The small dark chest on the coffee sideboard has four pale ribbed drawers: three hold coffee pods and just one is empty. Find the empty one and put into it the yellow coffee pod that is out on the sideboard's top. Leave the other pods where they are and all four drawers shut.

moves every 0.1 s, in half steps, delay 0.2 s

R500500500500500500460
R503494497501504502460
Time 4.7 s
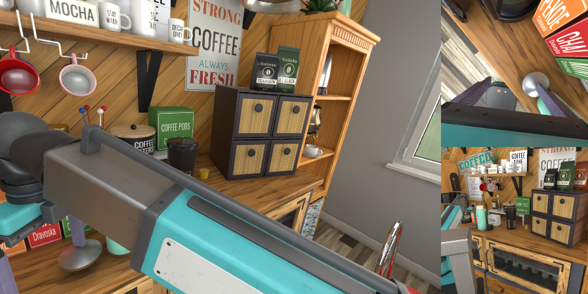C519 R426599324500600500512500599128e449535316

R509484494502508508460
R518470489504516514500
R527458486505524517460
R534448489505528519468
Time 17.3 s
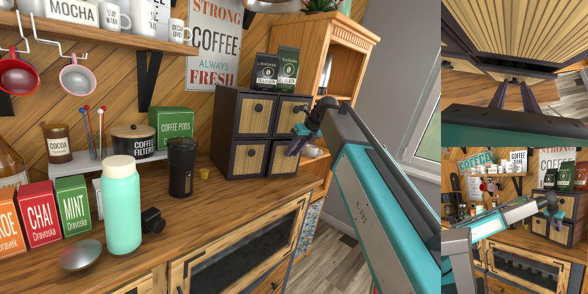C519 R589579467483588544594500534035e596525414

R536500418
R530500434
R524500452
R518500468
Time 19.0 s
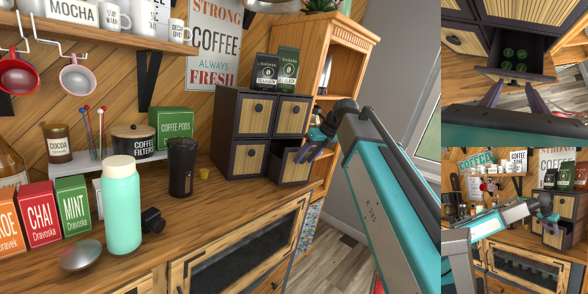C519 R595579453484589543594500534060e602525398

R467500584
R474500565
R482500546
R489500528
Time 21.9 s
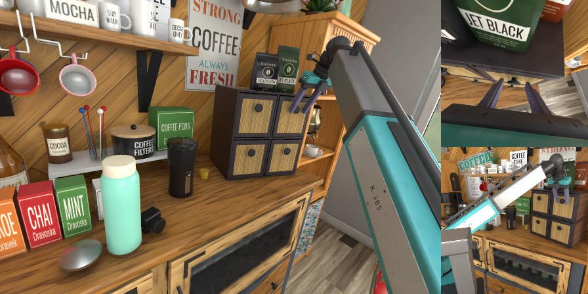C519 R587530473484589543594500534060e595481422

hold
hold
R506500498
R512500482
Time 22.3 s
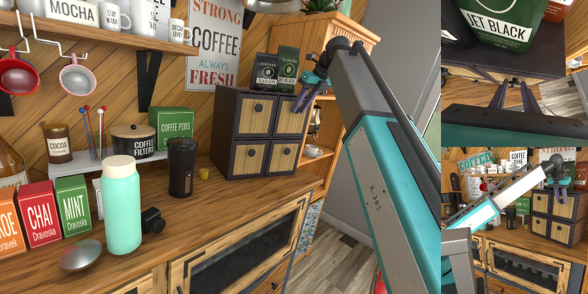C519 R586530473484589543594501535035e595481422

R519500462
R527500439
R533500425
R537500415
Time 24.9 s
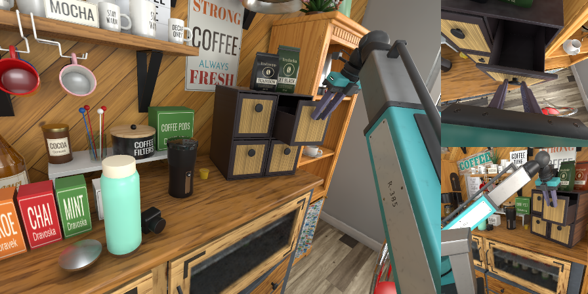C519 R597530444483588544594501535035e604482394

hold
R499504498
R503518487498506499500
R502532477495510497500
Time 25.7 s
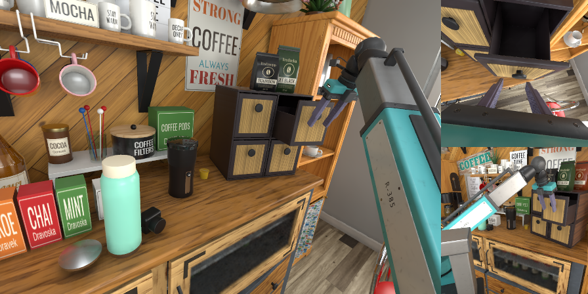C519 R595537439488590542596499529062e601487391

R406542476493506496500
R403540479493506496500
R403540485491506496500
R400540492491504498500
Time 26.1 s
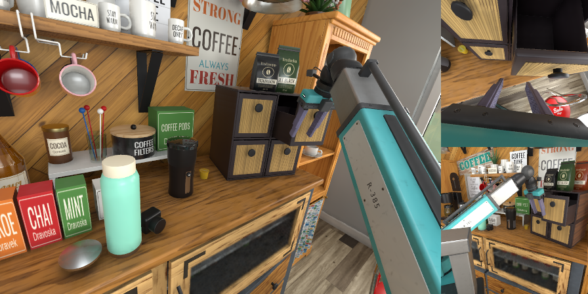C519 R577547434494592538597497523062e583495387

R401538502493502498500
R401538510495502497500
R400538515495500497500
R399538517493500498500
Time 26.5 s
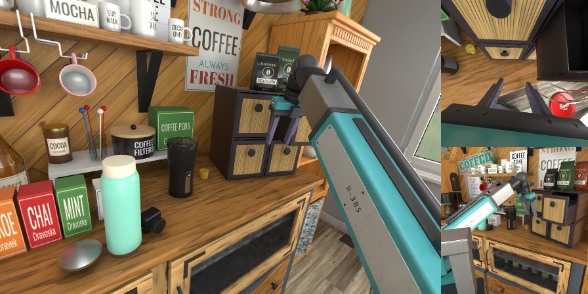C519 R556556433498594533598496520062e563502388

R401536519493500498500
R401536519493498498500
R401536519495498497500
R400538521495498497500
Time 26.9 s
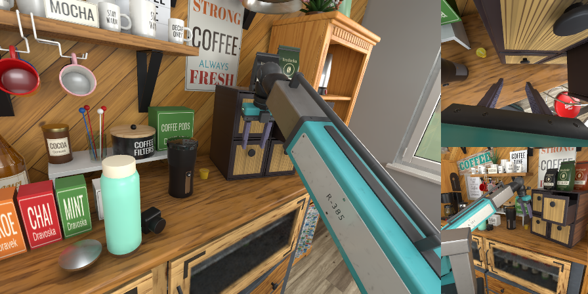C519 R535564437500596528598494520062e543507395

R402538521493498498500
R404538522493498498500
R408538527491498498500
R414540536488496501500
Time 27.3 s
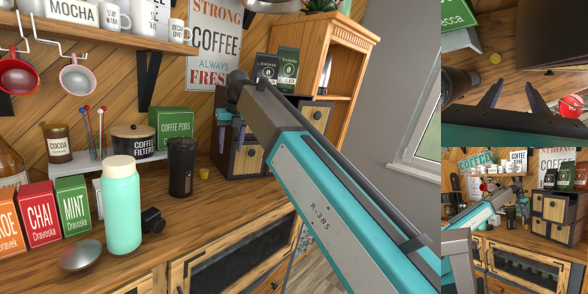C519 R514572442503597523597492521062e523513403

R432544548482492503500
R451548555480488503500
R466556549485482504500
R476562534488480503500
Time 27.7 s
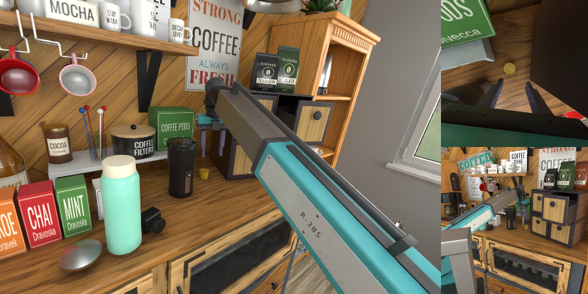C519 R497581450502599513596495526062e507519417

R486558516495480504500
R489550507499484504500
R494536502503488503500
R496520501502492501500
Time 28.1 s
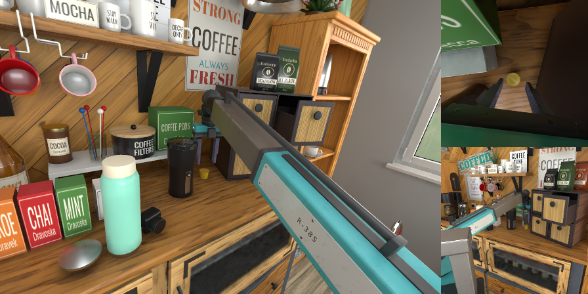C519 R492594457499600505592499540062e504528431

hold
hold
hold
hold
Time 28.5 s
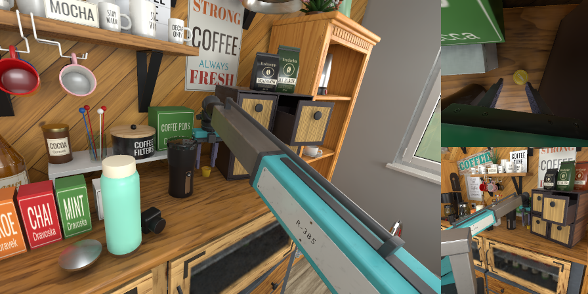C519 R492598457497600506590500544062e504533431

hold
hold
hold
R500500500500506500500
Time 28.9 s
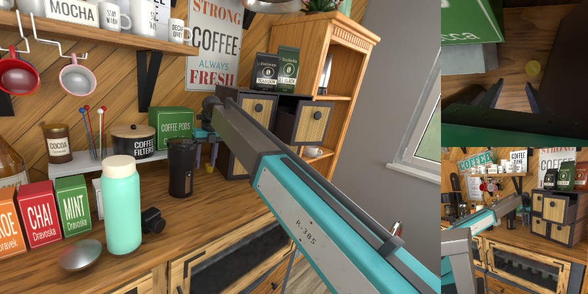C519 R492598457497600506590500544062e504533430

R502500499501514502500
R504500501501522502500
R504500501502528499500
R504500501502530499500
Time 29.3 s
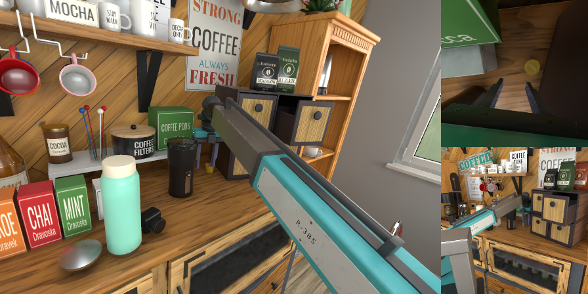C519 R492598457497600507593500537062e504533430

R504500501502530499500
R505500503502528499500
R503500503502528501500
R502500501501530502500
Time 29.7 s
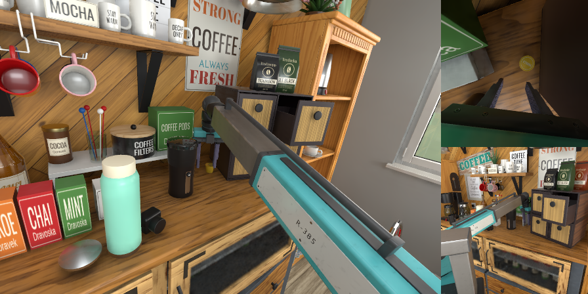C519 R493598457499600509599500516062e504533429

R503500503500530500500
R504500505500530500500
R503500503500530500500
R505500505500530500500
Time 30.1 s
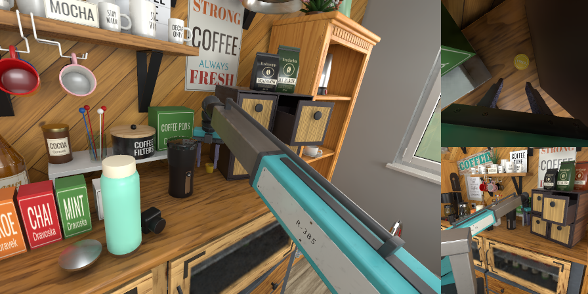C519 R494598458500600509600500494062e504533429

R505500505500530500500
R506500507501530502500
R506500507501528502500
R508500506501528502500
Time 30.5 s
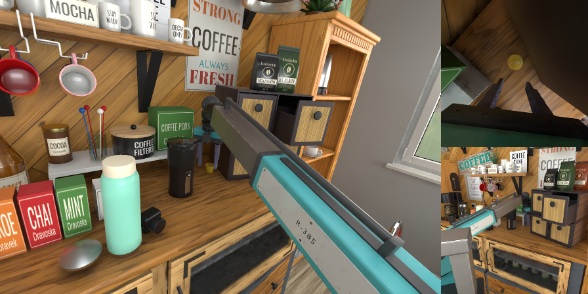C519 R495598459502600509596500471062e504533430

R508502506500530500500
R508502508498530501500
R507500511499530502500
R508500512499530502500
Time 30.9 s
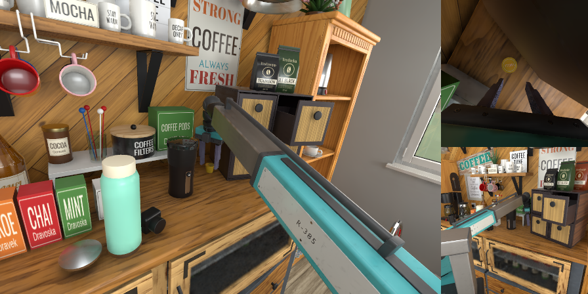C519 R497598460503600509587501451062e504534432

R508500514499528502500
R507500519499528502500
R506500521499530502500
R499502525498530501500
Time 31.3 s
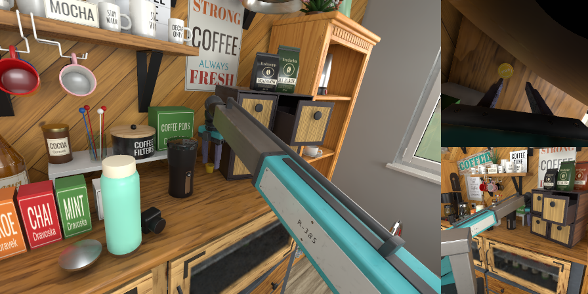C519 R498598463503600507574502433062e506534436

R491502529498528499500
R487502528499524496500
R487506522499518496500
R493520512499510498500
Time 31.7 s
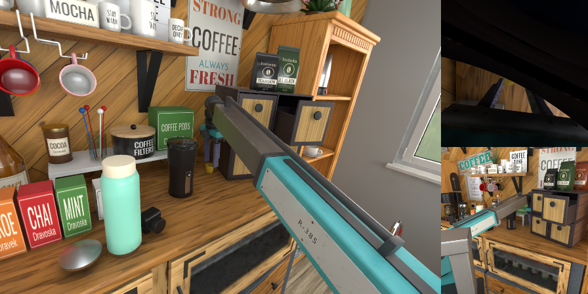C519 R498599469504600504558501419062e505534443

R499532504
R501530502
R500520500
R500510500
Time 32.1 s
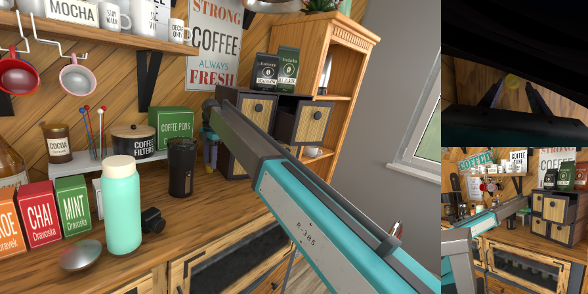C519 R497603471506600503553500415062e502537447

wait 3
R500498500500500500497
R500498500500500500497
R500500500
R500500500500500500497
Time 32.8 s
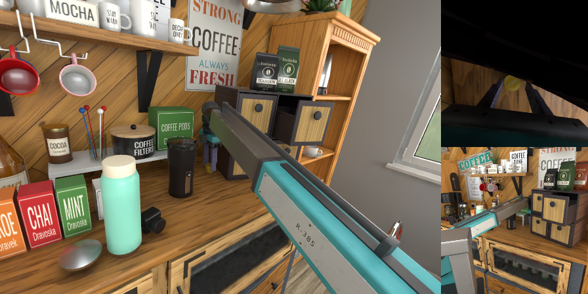C519 R497605471506600503553500415062e502540446

R500500500500500500497
hold
R500500500500500500497
hold
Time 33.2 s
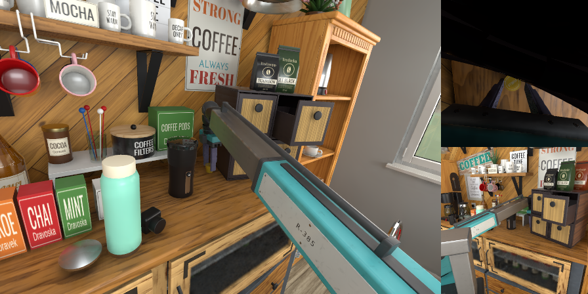C519 R497605471506600503553500415057e503540446

R498500501500500500497
hold
R500500500500500500497
hold
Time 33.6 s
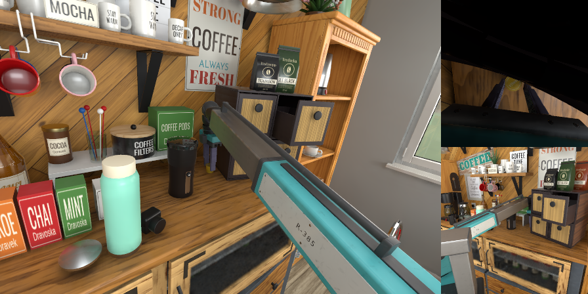C519 R497605472506600503553500415051e502540447

R500500500500500500497
hold
R500500500500500500497
hold
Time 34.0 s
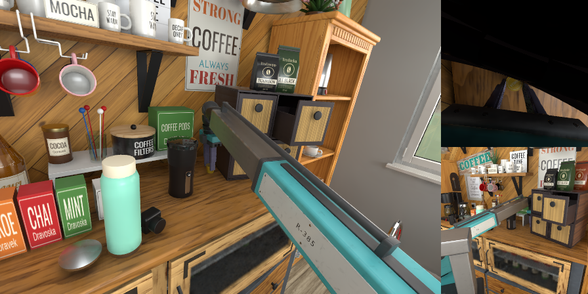C519 R497605472506600503553500415045e502540447

R500500500500500500497
hold
R500490500500500500497
R500474500500500500497
R502464493502498499497
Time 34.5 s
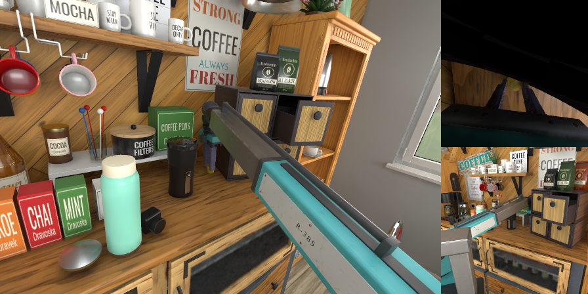C519 R497605472506600503553500415041e503540447

R509468481502498499497
R512476476502498499497
R510484483502498499497
R506490490500498500497
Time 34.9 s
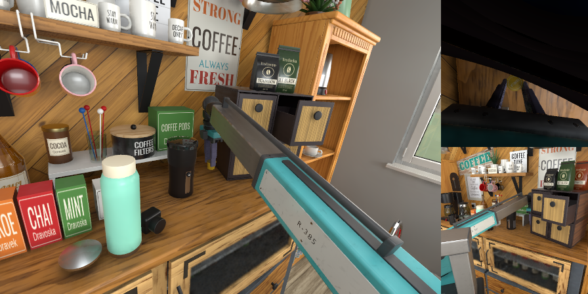C519 R498599470506600504554500416041e503534444

R501496498499500498497
R500500500499500498497
R500500500500500500497
R500500500500500500497
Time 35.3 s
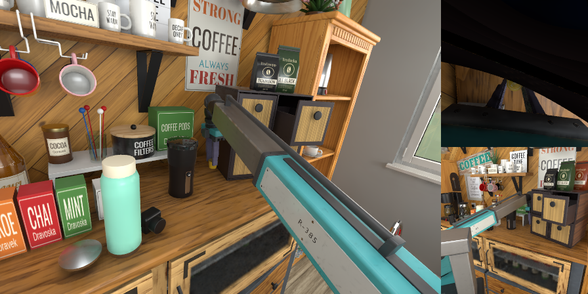C519 R499597467507600505554501416041e504532441

R504492493502498499497
R511480478501494498497
R519462462503490497497
R529444446507482494497
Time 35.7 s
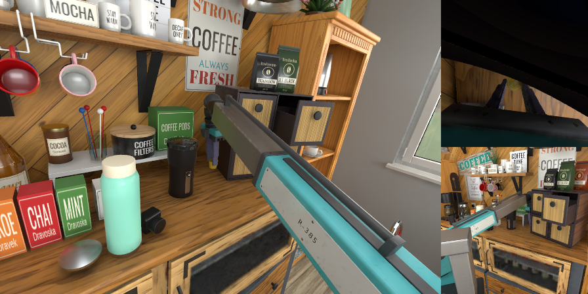C519 R499596467507600506555501416041e504532440

R536430436508476492497
R542424433508472490497
R547422437508470490497
R554420446508468490497
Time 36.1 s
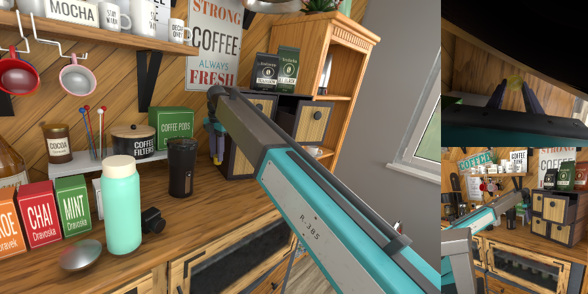C519 R505585456510599511565502424041e508523427

R562420460508468492497
R570420477508468492497
R576420492510468491497
R576420504511470493497
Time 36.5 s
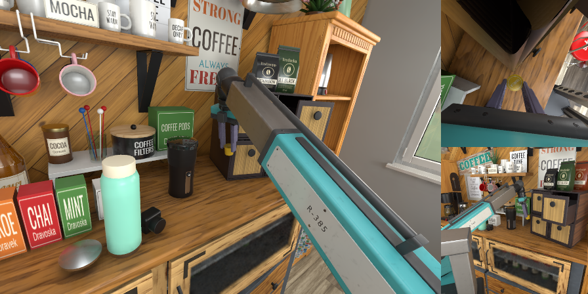C519 R516568444513597520581502442041e517510409

R578420514511472495497
R578422520511472495497
R576422521509472495497
R576422521509472495497
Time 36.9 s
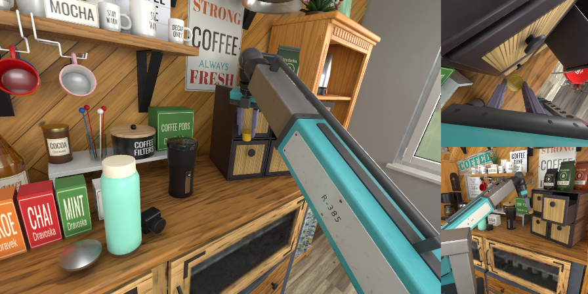C519 R533551444511595531592501462041e532497402

R575422525509472495500
R574422529509472495497
R572426536508474498497
R573434540508474498497
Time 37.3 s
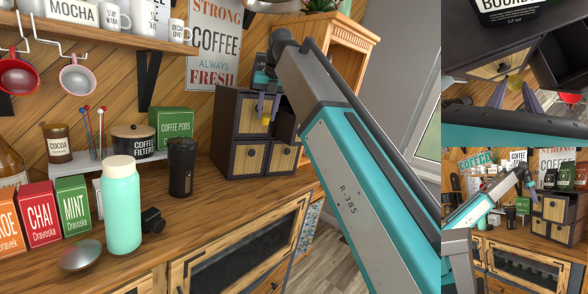C519 R550534449507592539598500482041e550483401

R576452542506476498500
R578474541501476498497
R573504540497478497500
R566534536491478496500
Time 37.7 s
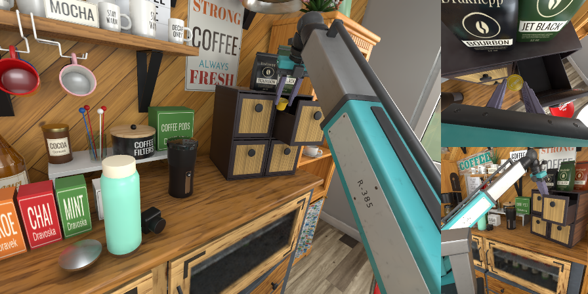C519 R566520457499590544600500502041e568472406

R556562530484478496500
R547586527480476495500
R537596523480478495500
R528594517482482497500
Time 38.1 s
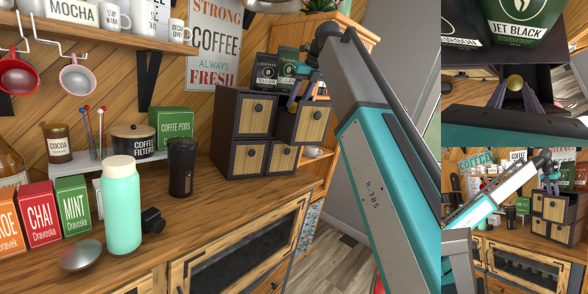C519 R581526464494593537598499519041e584475418

R522578511485488498500
R514556506489494499500
R505538503493498498500
R500524500495498497500
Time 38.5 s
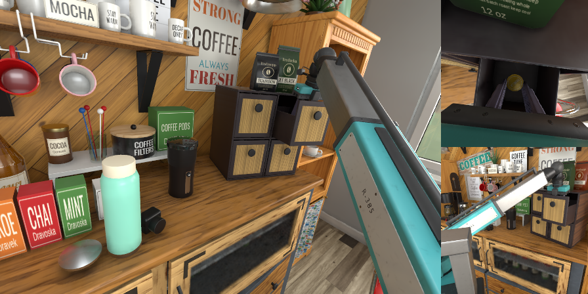C519 R587545468492597524594500533041e591489430

R499514498
R500506500
hold
hold
